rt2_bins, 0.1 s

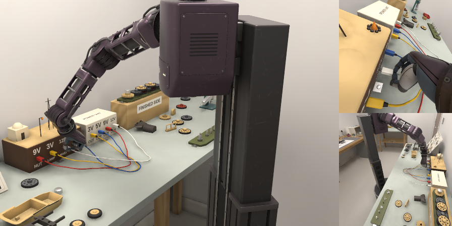R 368 -468 38, 27 -21 -94, -85 -52 -13, 0, tips 13 30 90, 16 44 92, 6 38 53, -8 36 47, -19 35 43. Base. Camera 323 968 664, -21 -92 -32, -98 22 2

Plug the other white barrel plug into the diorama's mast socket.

0 130 127 128 128 128 128 255 128 129 128 128 127 127 128 128 128 128 128 128 128 128 128 128 128 128
